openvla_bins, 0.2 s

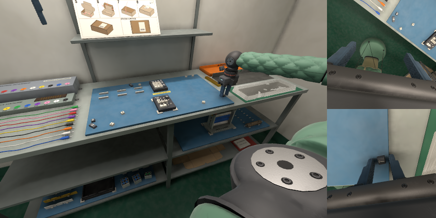R 374 -93 847, 0 80 60, 89 -27 36, 34. L -354 -205 317, 0 80 60, 77 -38 51, 110. Base. Camera 462, 0 -80 -60

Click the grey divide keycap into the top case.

128 128 128 129 129 129 35 128 128 128 128 128 128 255 128 128 128
